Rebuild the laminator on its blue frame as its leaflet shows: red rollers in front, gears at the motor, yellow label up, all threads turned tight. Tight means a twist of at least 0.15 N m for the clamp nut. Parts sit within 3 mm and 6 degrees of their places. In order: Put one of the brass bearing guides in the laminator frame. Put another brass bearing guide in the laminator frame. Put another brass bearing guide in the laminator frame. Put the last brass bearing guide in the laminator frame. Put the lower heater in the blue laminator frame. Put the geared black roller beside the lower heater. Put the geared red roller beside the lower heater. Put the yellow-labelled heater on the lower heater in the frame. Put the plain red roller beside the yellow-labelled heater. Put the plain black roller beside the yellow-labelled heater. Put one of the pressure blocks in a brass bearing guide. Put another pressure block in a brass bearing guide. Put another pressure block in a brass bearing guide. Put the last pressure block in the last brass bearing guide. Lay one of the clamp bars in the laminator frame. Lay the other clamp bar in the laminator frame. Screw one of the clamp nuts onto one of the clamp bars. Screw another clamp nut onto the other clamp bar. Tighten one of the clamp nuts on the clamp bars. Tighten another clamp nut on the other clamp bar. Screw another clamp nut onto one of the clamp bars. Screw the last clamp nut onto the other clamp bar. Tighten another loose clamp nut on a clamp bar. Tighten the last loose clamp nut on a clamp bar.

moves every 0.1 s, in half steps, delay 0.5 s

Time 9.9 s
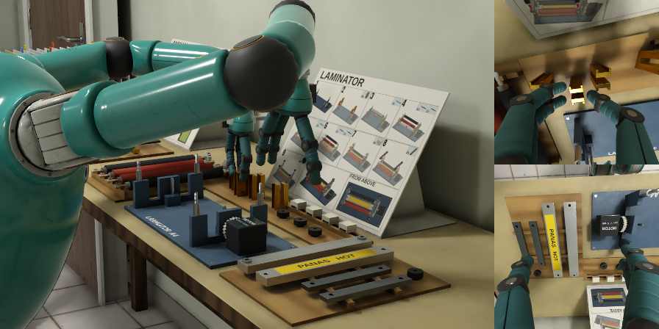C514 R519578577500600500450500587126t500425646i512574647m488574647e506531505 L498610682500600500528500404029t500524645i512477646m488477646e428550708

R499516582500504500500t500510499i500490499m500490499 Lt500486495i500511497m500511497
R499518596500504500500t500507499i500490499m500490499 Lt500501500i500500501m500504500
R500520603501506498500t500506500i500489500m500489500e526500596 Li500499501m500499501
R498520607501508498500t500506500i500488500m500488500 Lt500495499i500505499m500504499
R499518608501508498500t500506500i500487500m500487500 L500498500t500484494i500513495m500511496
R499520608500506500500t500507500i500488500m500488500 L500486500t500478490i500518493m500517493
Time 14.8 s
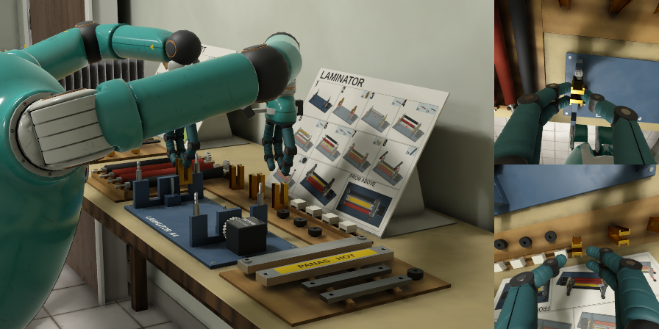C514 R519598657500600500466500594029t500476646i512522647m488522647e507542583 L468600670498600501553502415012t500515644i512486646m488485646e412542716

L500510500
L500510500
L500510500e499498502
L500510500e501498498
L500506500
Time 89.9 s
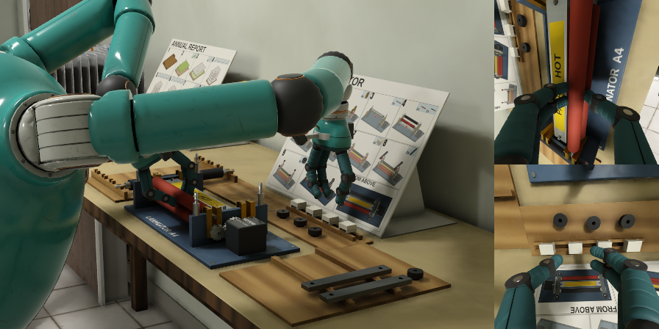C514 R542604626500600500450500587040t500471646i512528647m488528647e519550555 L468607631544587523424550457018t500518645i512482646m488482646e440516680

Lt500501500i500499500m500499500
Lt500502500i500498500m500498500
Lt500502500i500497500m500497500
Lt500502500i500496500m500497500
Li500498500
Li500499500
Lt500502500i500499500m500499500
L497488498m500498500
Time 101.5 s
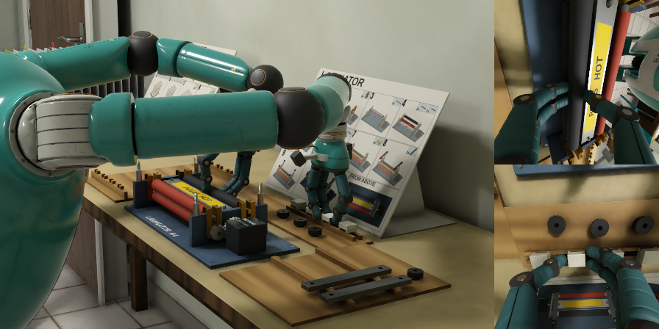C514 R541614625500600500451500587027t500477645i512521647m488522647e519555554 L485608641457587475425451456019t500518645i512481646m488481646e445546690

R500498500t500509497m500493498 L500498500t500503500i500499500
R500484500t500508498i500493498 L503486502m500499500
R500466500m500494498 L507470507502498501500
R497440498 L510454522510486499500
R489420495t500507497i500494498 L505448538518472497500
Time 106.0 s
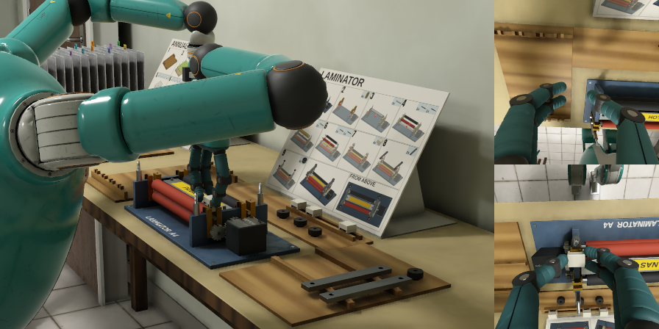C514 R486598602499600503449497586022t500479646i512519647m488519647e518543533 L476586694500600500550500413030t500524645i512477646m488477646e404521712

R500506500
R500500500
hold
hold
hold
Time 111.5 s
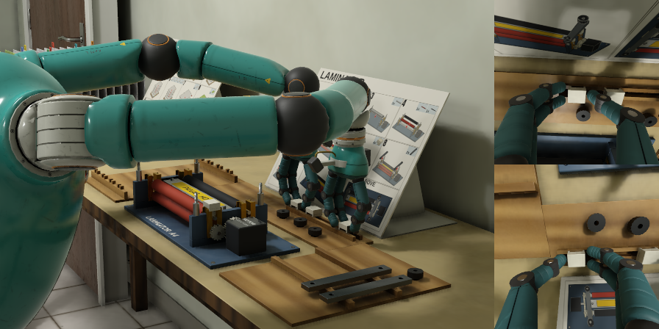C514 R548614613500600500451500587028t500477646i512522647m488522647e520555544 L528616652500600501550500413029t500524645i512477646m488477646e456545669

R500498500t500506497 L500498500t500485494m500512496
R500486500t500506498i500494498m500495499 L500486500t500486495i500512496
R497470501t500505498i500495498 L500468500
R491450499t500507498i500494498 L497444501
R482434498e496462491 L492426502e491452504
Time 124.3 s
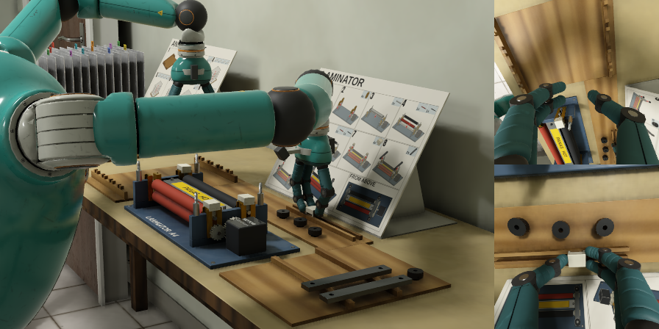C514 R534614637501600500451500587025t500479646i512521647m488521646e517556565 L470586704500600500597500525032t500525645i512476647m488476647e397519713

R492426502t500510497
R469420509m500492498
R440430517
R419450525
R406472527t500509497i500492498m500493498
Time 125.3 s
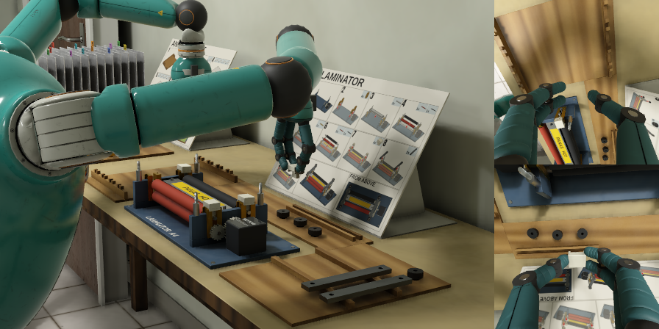C514 R523592641501600501451500587021t500481645i512519646m488520646e515544567 L470586704500600500597500525032t500525645i512476647m488476647e397519713

R398500529t500508497i500494498
R401502528t500507497m500495498
R401502528t500506498i500495499
R401502528502500501500i500495498
R404502526t500507498i500494498
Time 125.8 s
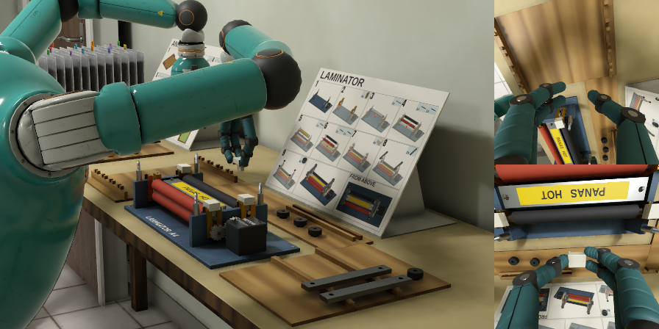C514 R493591649500600501451499587021t500481645i512519646m488520646e510542578 L470586704500600500597500525032t500525645i512476647m488476647e397518713

R418502522
R435506518t500508497
R462514512e479498522
R484518507502500501500
R494512501m500494498
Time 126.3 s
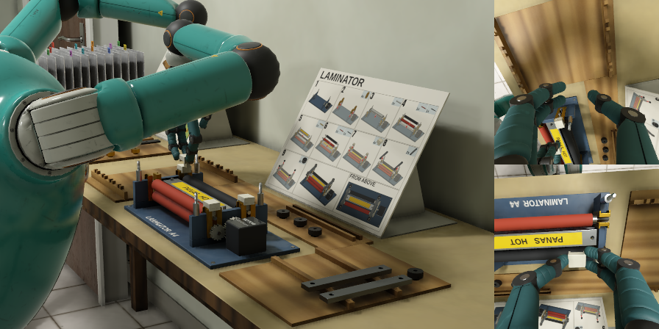C514 R468592656500600502451499587022t500481645i512519646m488520646e502541590 L470586704500600500597500525032t500525645i512476647m488476647e397518713

Rt500508497i500493498
R501502498
hold
hold
hold
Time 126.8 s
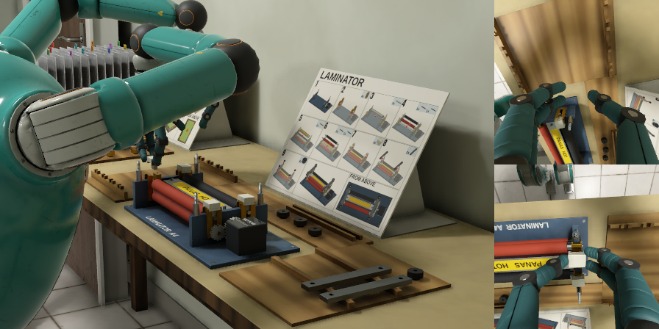C514 R453594661500600502451498587021t500481645i512519646m488520646e495541598 L470586704500600500597500525032t500525645i512476647m488476647e397519713

hold
R500500500499498502500
R497502498499496502500
R495506497499494502500
R498506499
R503508502
R503508502
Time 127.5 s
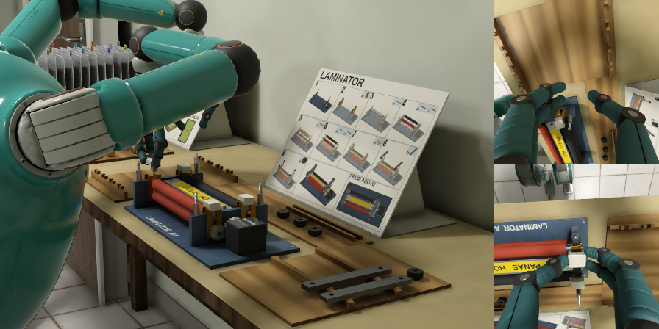C514 R453595660500600503451498587021t500481645i512519646m488520646e496542598 L470586704500600500597500525032t500525645i512476647m488476647e397519713

R502508501
R500510500t500509497m500493498
R500500500
Ri500492497
hold
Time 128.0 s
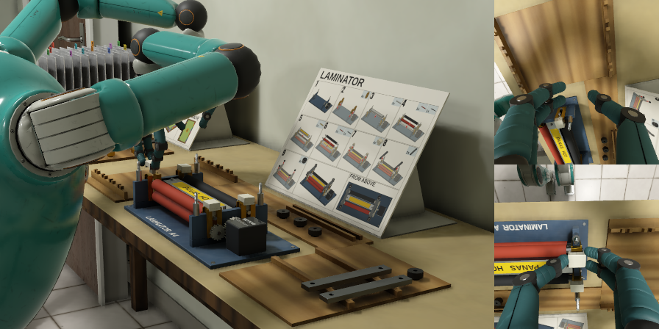C514 R453596660498600502448497586021t500481645i512519646m488520646e496543598 L470586704500600500597500525032t500525645i512476647m488476647e397519713

hold
hold
hold
Rt500510497m500492498
hold
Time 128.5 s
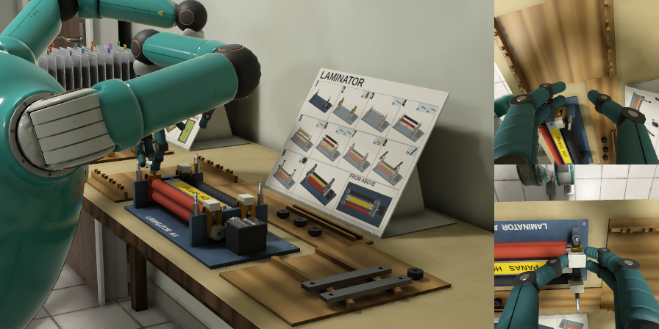C514 R453597660498600502448497586021t500481645i512519646m488520646e496543598 L470586704500600500597500525032t500525645i512476647m488476647e397519713

hold
hold
R498502499
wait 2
R500506500t500509497i500493498m500493498
R502508501t500508497
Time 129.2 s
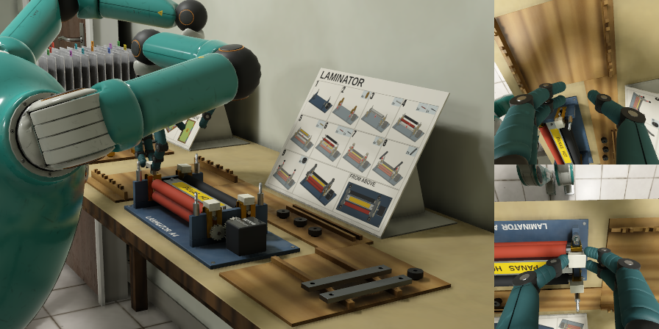C514 R453597660498600502448498586021t500481645i512519646m488519646e496543598 L470586704500600500597500525032t500525645i512476647m488476647e397519713

R500500500m500494498
hold
hold
hold
hold
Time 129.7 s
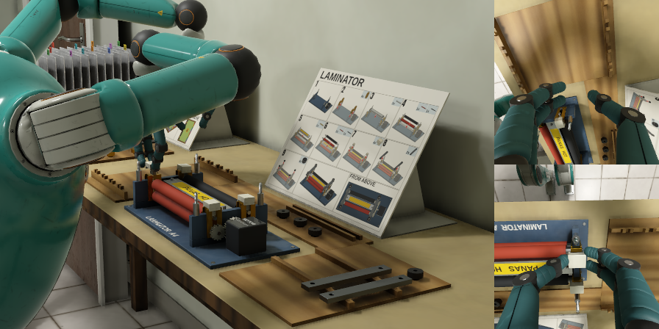C514 R453597660498600502448497586021t500481645i512519646m488519646e496543598 L470586704500600500597500525032t500525645i512476647m488476647e397519713

hold
hold
R502500501497500501500t500510497i500492498m500493498
R503500502
hold
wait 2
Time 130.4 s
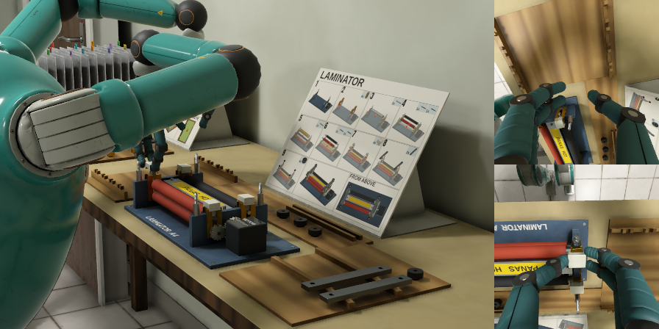C514 R453597660498600502448498586021t500481645i512519646m488519646e496544598 L470586704500600500597500525032t500525645i512476647m488476647e397519713

R502502501t500508497
R500504500
R500506500
R500508500i500493498m500494499
R500512500
R500512500
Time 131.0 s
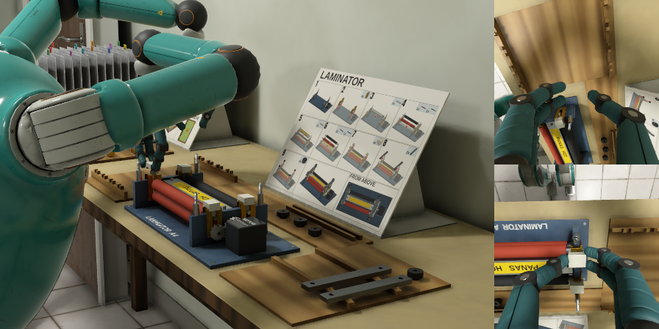C514 R453597660498600501448498586021t500481645i512519646m488520646e496544599 L470586704500600500597500525032t500525645i512476647m488476647e397519713

R500512500t500507498i500494498m500494498
R500510500
R500510500
R500500500m500495498
hold
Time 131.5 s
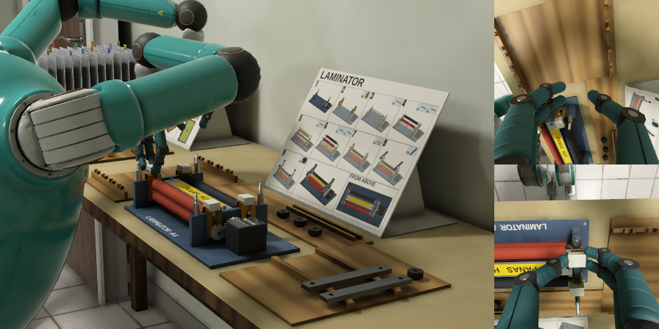C514 R453599660498600501448498586021t500481645i512519646m488520646e496545599 L470586704500600500597500525032t500525645i512476647m488476647e397519713

hold
hold
hold
hold
Rt500505498i500496499m500497499
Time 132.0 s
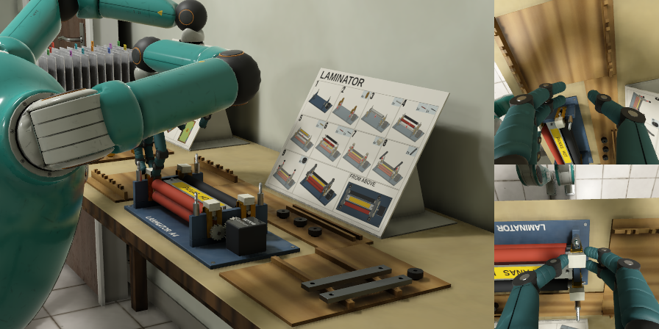C514 R453600660498600501448498586021t500481645i512519646m488519646e496546599 L470586704500600500597500525032t500525645i512476647m488476647e397519713

Rt500501500i500499500m500499500
Rt500499500i500501500m500501500
Rt500498500i500502500m500502500
Rt500496500i500504500m500504500
hold
Rt500497500i500502500m500501500
Rt500498500i500501500m500501500
R500496500
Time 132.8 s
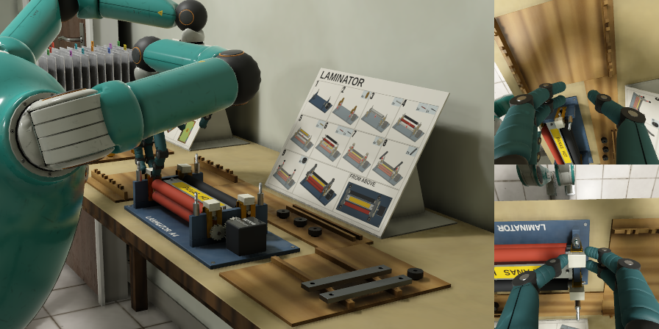C514 R453600660498600501448498586023t500480646i512520646m488520646e496546599 L470586704500600500597500525032t500525645i512476647m488476647e397519713

R502482501i500501500
R506466494
R519456477
R536458454
R553476434
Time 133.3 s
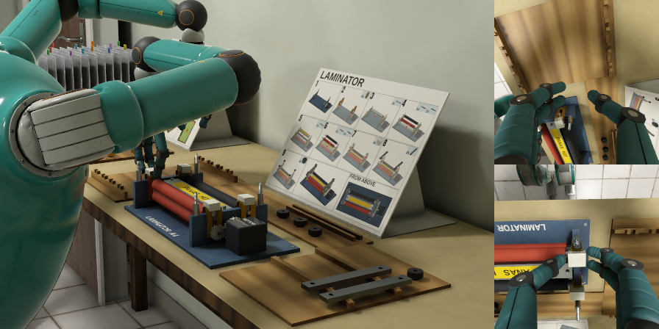C514 R453600660498600501448498586031t500475646i512523646m488523646e496546599 L470586704500600500597500525032t500525645i512476647m488476647e397519713

R563496421
R566504416e557506411
R567504414e549502406 Le500500500
R566502416e543506404
R568502417e535506402
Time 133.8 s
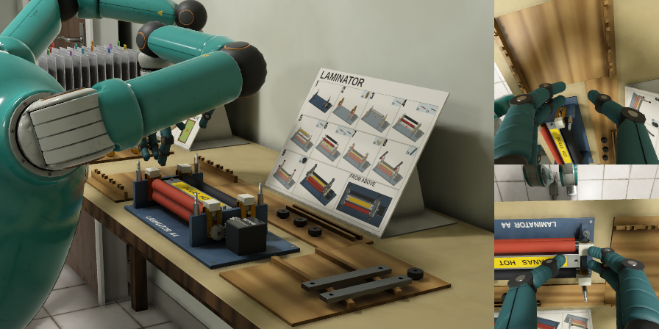C514 R457592655498600501448498586032t500475646i512524646m488524646e500542594 L470586704500600500597500525032t500525645i512476647m488476647e397519713

R569508415497502501500e529510400
R568504417e520502395
R565504418
R565502418
R566508416
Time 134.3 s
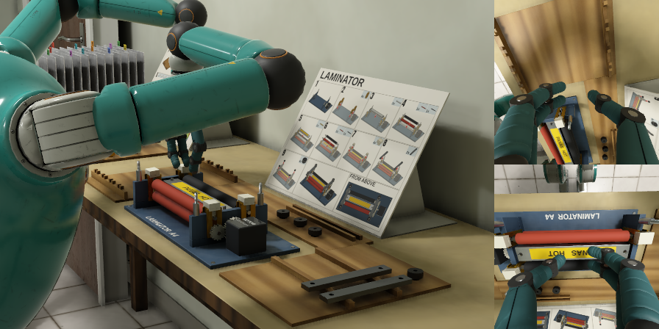C514 R477591631499600502448498586032t500475646i512524646m488524646e516544563 L470586704500600500597500525032t500525645i512476647m488476647e397519713

R568504417
R568504417498502499500
R568504417
R567504419
R568504417e464488417
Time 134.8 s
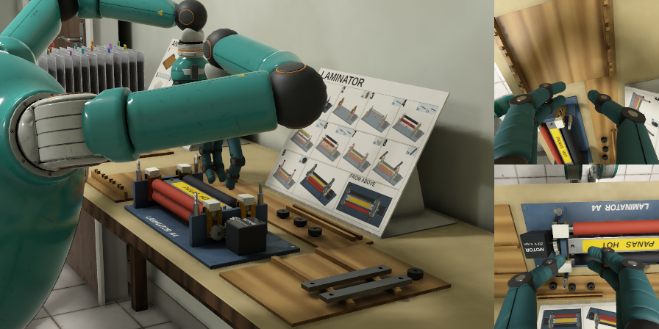C514 R495593607499600501449498586032t500475646i512524646m488524646e519545534 L470586704500600500597500525032t500525645i512476647m488476647e397519713

R568504417e459482421
R568504417
R568504417499502497500
R568504417
R566506416
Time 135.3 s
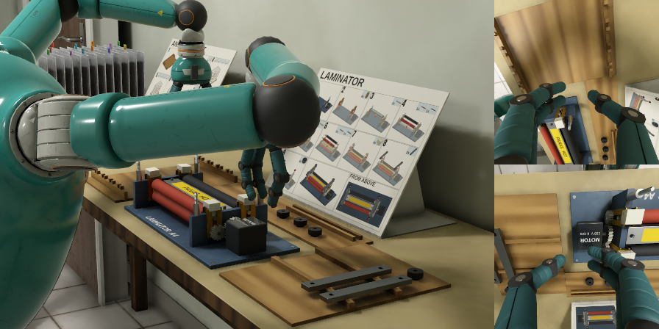C514 R512594587499600501450499586032t500475646i512524646m488524646e514545513 L470586704500600500597500525032t500525645i512476647m488476647e397519713

R566506416
R567508419
R560516426
R545534443
R529544464
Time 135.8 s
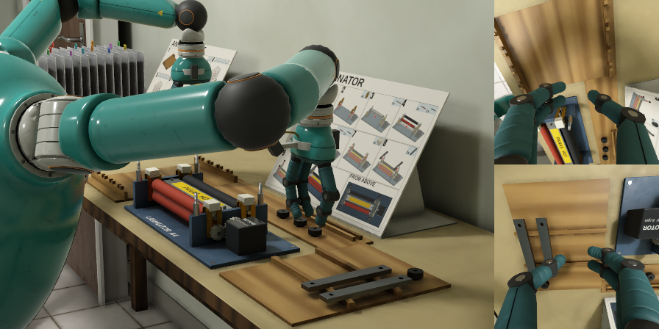C514 R532595561500600501450499587032t500475646i512524646m488524646e501541492 L470586704500600500597500525032t500525645i512476647m488476647e397519713

R512540484
R502528497
hold
R500504500
hold
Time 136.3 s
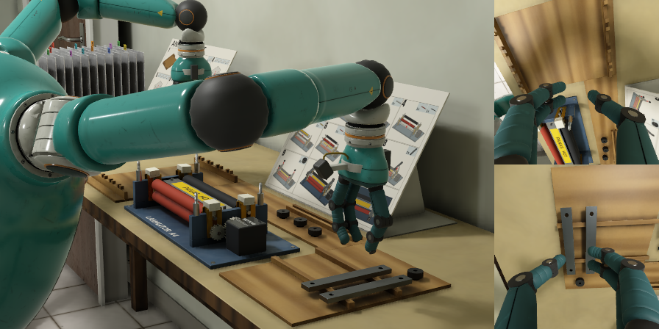C514 R546600544499600501450499587032t500475646i512524646m488524646e497540488 L470586704500600500597500525032t500525645i512476647m488476647e397519713

R500500500
hold
hold
R501512498
R501526498
R501536498
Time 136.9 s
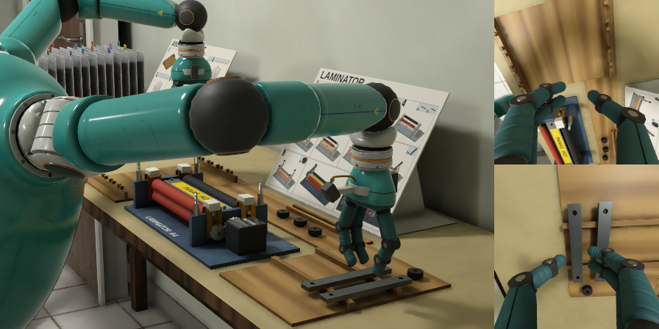C514 R548606541500600500450500587032t500475646i512524646m488524646e497541487 L470586704500600500597500525032t500525645i512476647m488476647e397519713

R499538497
R500530500
R500520500
R500510500
hold
hold
